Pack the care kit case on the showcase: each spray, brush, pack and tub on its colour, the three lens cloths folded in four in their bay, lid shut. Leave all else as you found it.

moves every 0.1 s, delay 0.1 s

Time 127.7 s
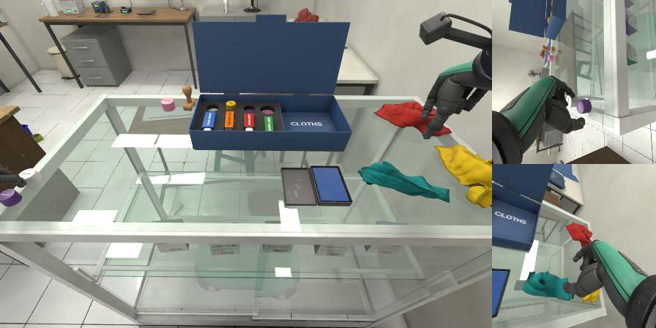C546 R588563342500600500542500591032t515514625i515580625m507543574r490540566l479539559e628529251 L371597322468587538424500435032t515486624i515421626m507456574r490459566l478461559e378547208 E500544

L500507499
hold
hold
L500500500
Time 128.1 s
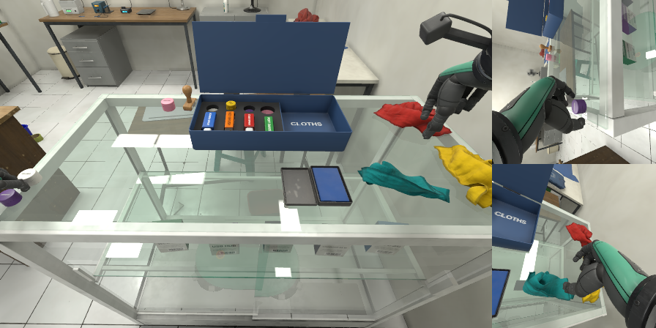C546 R588563342500600500542500591032t515514625i515580625m507543574r490540566l479539559e628529251 L371599321467587538424500435032t515486624i515421626m507456574r490459566l478461559e378547208 E500544

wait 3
Lt500494500i500505500
hold
Lt500494500i500506500
Lt500496500i500506500
Lt500496500i500506500
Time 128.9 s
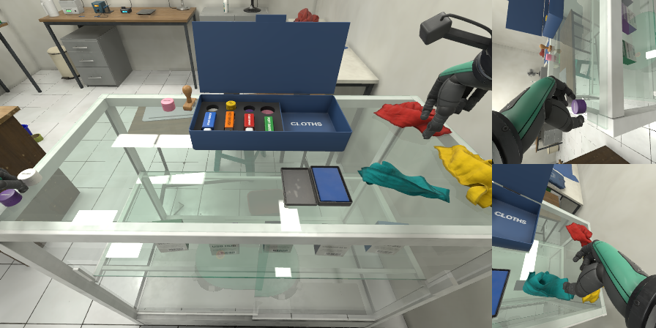C546 R588563342500600500542500591032t515514625i515580625m507543574r490540566l479539559e628529251 L371599321467587538424500435022t515479624i515427626m507456574r490459566l478461559e378547208 E500544

Li500506500
Lt500496500i500507500
Lt500496500i500507500
Lt500497500i500504499
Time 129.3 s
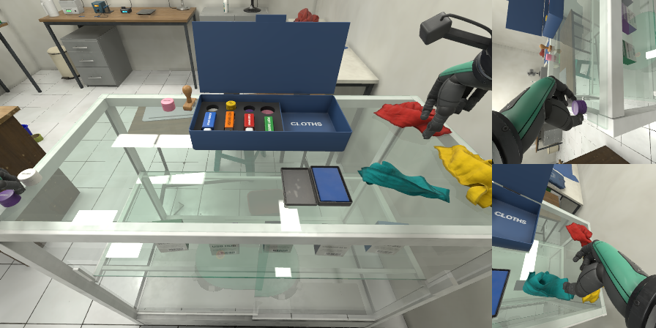C546 R588563342500600500542500591032t515514625i515580625m507543574r490540566l479539559e628529251 L371599321467587538424500435017t515477625i515432626m507456574r490459566l478461559e378547208 E500544

Lt501493498i502507497m500500498r500500498l501500499
Lt501488497i502511496m500500497r500500497l501500497
Lm500500497
Lt501488497m500500497r500500497l501500497
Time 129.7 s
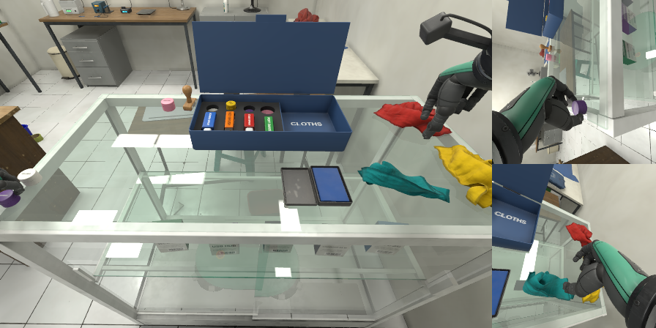C546 R588563342500600500542500591032t515514625i515580625m507543574r490540566l479539559e628529251 L371599321467587538424500435016t515476624i515434625m507456572r490459564l479461558e378547208 E500544

Lm500500497r500500497
Lm500500497l500500498
Lm500500497r500500497l500500498
hold
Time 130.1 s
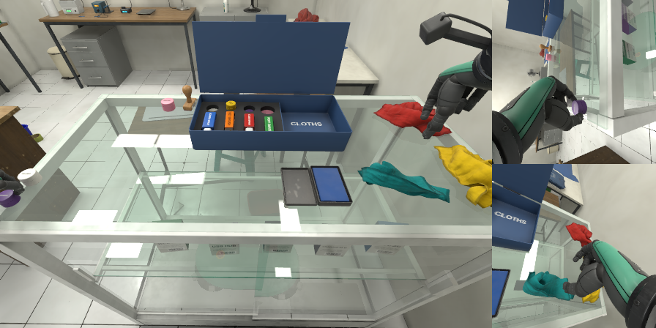C546 R588563342500600500542500591032t515514625i515580625m507543574r490540566l479539559e628529251 L371599321467587538424500435016t515476624i515434625m507456567r490460560l479460554e378547208 E500544

L500497500m500500497r500500497l500499498
L500491500
L500484500m500500497r500499498l500499498
L500478499
L501471500e500501500
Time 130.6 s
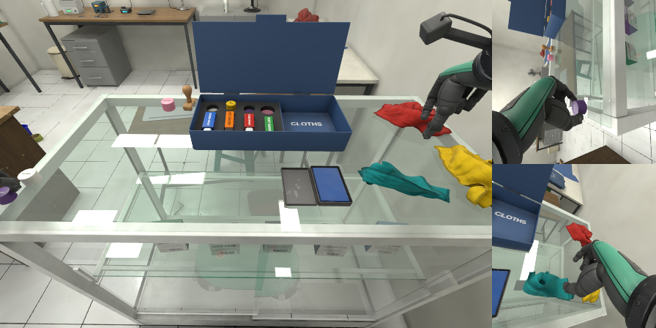C546 R588563342500600500542500591032t515514625i515580625m507543574r490540566l479539559e628529251 L371593321467587538424500435016t515476624i515434625m507456564r491459557l479459552e378547208 E500544

L502464501m500499499r499499499l500499499e499500503
L508461505500501500500e497498508
L519463511e495494513
L530472517499501500500r500499499e493492519
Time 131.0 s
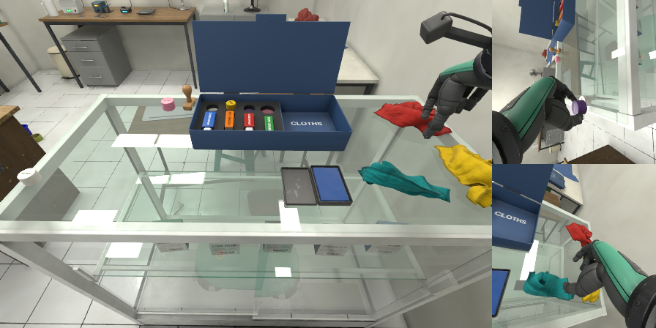C546 R588563342500600500542500591032t515514625i515580625m507543574r490540566l479539559e628529251 L373579323468587538424500435016t515476624i515434625m507455563r490458557l478458551e377546210 E500544

L538484522499502500500
L543495524500502500500
L544498525501502500500
L544499525500502500500
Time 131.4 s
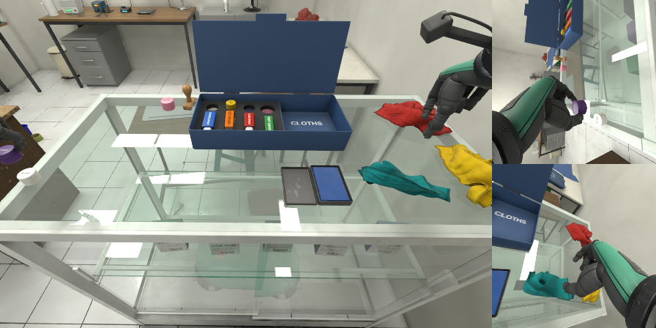C546 R588563342500600500542500591032t515514625i515580625m507543574r490540566l479539559e628529251 L389573332469587538422500437016t515476624i515434625m507455563r490457556l478458551e374541221 E500544

L544499525500502500500
L544499525500502500500
L544499525501503500500
L544499525
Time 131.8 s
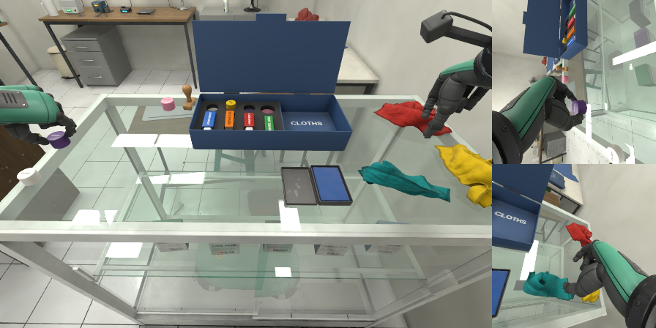C546 R588563342500600500542500591032t515514625i515580625m507543574r490540566l479539559e628529251 L408573343469587539420499440016t515476624i515434625m507455563r490457556l478458551e373535236 E500544

L544499525500502500500
L544498525500502500500e510485542
L544498525500502500500e512483541
L543498525501502500500
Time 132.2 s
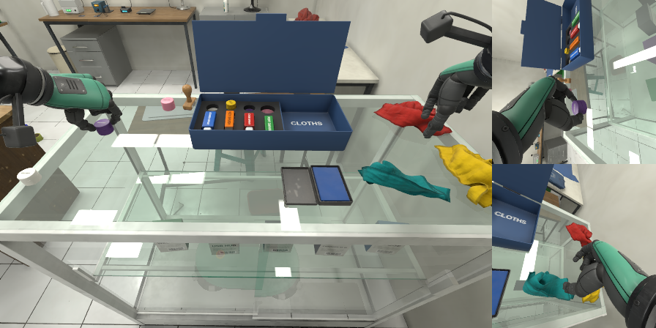C546 R588563342500600500542500591032t515514625i515580625m507543574r490540566l479539559e628529251 L427573355471587540418499442016t515476624i515434625m507455563r490457556l478458551e377529254 E500544

L543499524501502500500
L544498525501502500500
L544499525500502499500
L544499525500503499500e527489537
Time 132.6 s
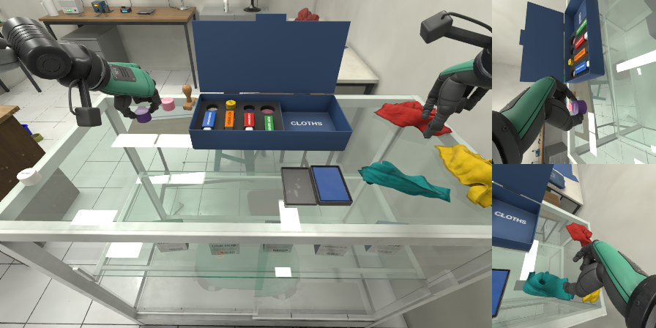C546 R588563342500600500542500591032t515514625i515580625m507543574r490540566l479539559e628529251 L445572366472587541417499444016t515476624i515434625m507455563r490457556l478458551e386524272 E500544

L544498525
L543498525501502500500
L543499525501502500500
L543499525501502500500
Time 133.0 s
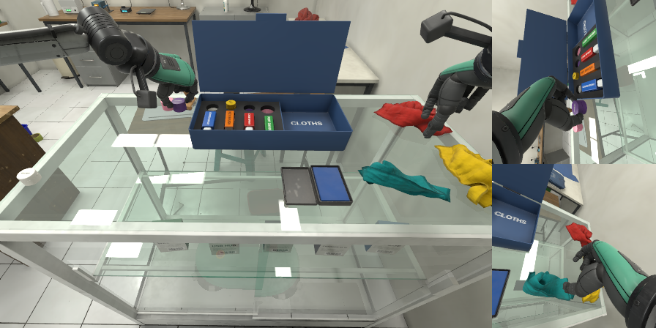C546 R588563342500600500542500591032t515514625i515580625m507543574r490540566l479539559e628529251 L464572376473587542415499447016t515476624i515434625m507455563r490457556l478458551e399521287 E500544

L544498525501502500500
L544498525501503500500e541499525
L544498525e544500523
L543499525501502500500e545504520
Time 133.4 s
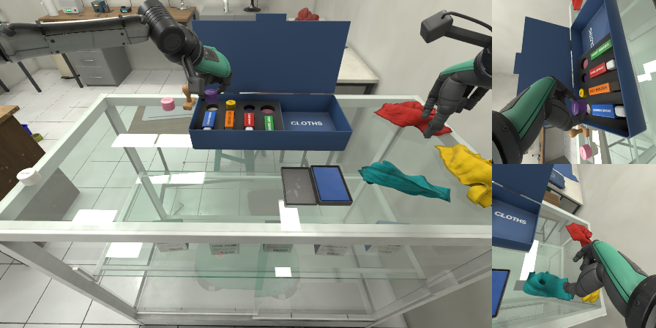C546 R588563342500600500542500591032t515514625i515580625m507543574r490540566l479539559e628529251 L483571387475587543413499450016t515476624i515434625m507455563r490457556l478458551e417521298 E500544

L543500525500502500500e550506518
L537506524500502500500e547508514
L528517520501502500500
L516524515
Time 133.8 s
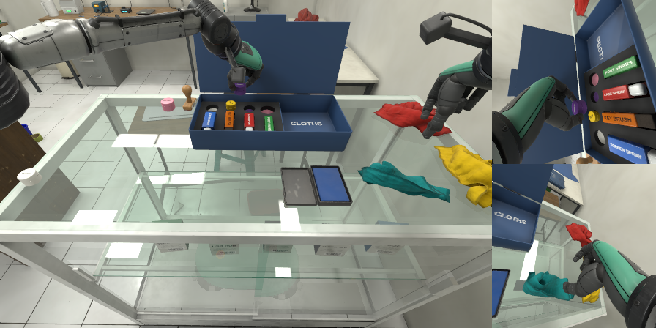C546 R588563342500600500542500591032t515514625i515580625m507543574r490540566l479539559e628529251 L501575398476587543412499452016t515476624i515434625m507455563r490457556l478458551e436525304 E500544

L505527510
L499524506
L498518503
L499511501
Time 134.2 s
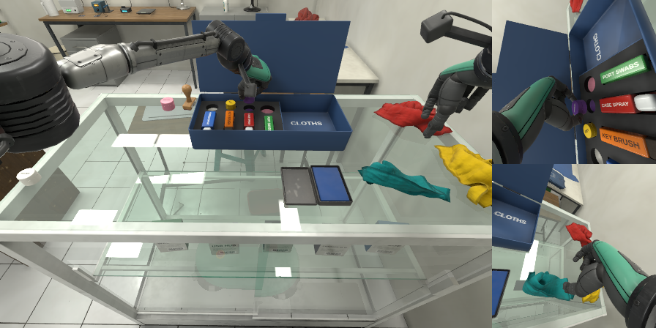C546 R588563342500600500542500591032t515514625i515580625m507543574r490540566l479539559e628529251 L503584401476587544412499453016t515476624i515434625m507455563r490457556l478458551e441531305 E500544

hold
L500501500
hold
hold
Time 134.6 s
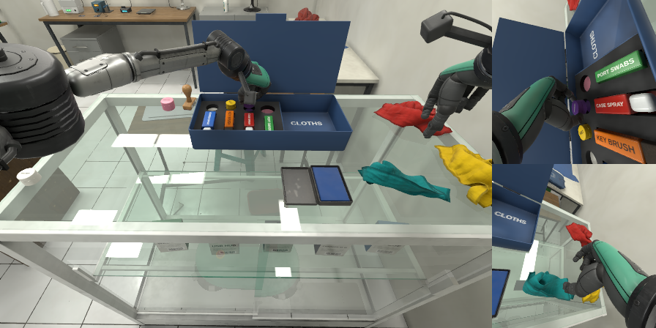C546 R588563342500600500542500591032t515514625i515580625m507543574r490540566l479539559e628529251 L502586402476587544412499453016t515476624i515434625m507455563r490457556l478458551e441532305 E500544

L500500501
L500501501500500499500
L501502502
L501503502
L502503502
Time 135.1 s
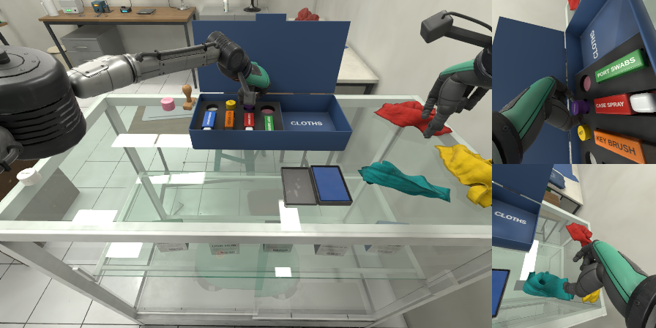C546 R588563342500600500542500591032t515514625i515580625m507543574r490540566l479539559e628529251 L503587402477587544412500453016t515476624i515434625m507455563r490457556l478458551e442533305 E500544

L501503501
hold
hold
hold
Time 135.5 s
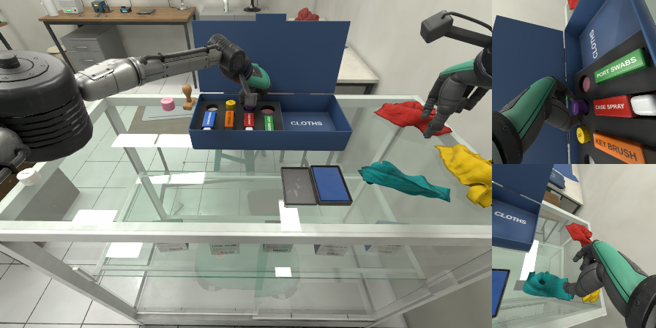C546 R588563342500600500542500591032t515514625i515580625m507543574r490540566l479539559e628529251 L503588403477587544412500453016t515476624i515434625m507455563r490457556l478458551e442534305 E500544

L499500500
L499501501
L500503501
L500504500
L500506500
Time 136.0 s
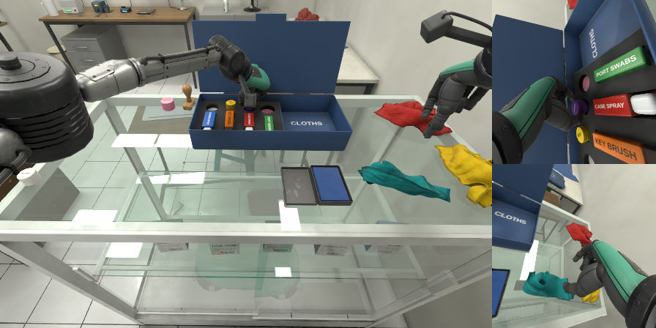C546 R588563342500600500542500591032t515514625i515580625m507543574r490540566l479539559e628529251 L503589403477587544412500453016t515476624i515434625m507455563r490457556l478458551e443534306 E500544

L499507500
R500500501 L499507501
L499506502
hold
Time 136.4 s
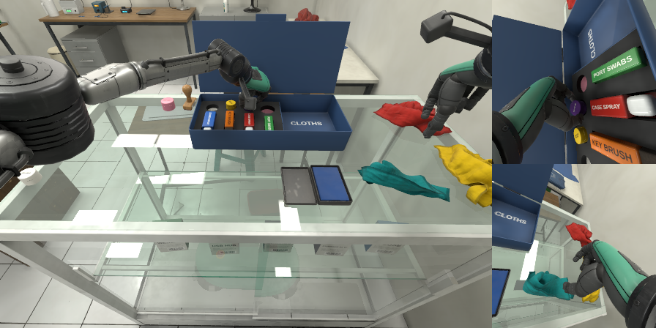C546 R588562342500600500542500591032t515514625i515580625m507543574r490540566l479539559e628529251 L503590403477587544412500453017t515477624i515434625m507455563r490457556l478458551e443535306 E500544

hold
hold
R500501502500498500500
R500502504500496501500
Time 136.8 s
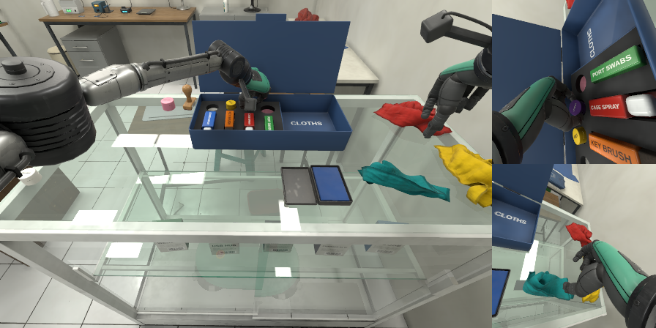C546 R588562342500600500541500591032t515514625i515580625m507543574r490540566l479539559e628529251 L503590403477587544412500453017t515477624i515434625m507455563r490457556l478458551e443535306 E500544

R501503506500495501500
R501503508500493502500
R501504510500490502500
R501505511501488503500
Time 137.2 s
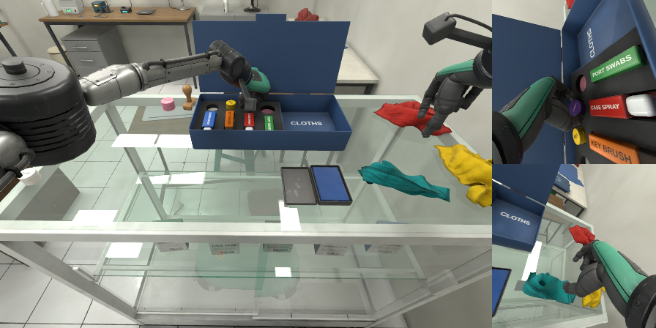C546 R588564345497600500533501594032t515514625i515580625m507543574r490540566l479539559e628529251 L503590403477587544412500453017t515477624i515434625m507455563r490457556l478458551e443535306 E500544

R501505513501487503500
R501506514501486504500
R500507514501486504500
R501507514501486504500
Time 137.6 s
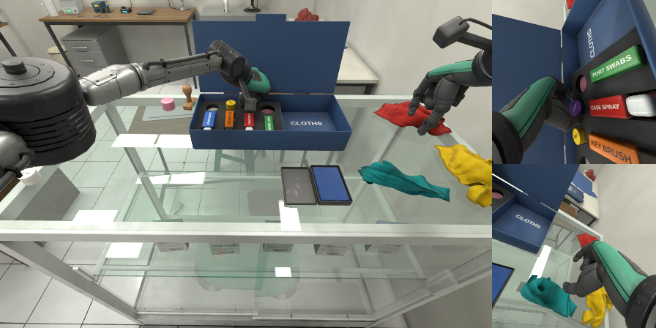C546 R588566350493600499514501599032t515514625i515580625m507543574r490540566l479539559e628530251 L503590403477587544412500453017t515477624i515434625m507455563r490457556l478458551e443535306 E500544

R501506513501486503500
R501505512501487503500
R500504510501490503500
R500504509501492502500e497496505
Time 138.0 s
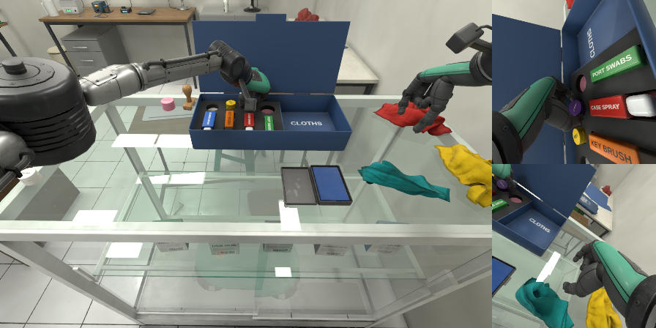C546 R588569355488599498492501600032t515514625i515580625m507543574r490540566l479539559e627530253 L503590403477587544412500453017t515477624i515434625m507455563r490457556l478458551e443535306 E500544

R500503507501494502500
R500501505500496501500
R500502502500498500500
R500501501500499500500
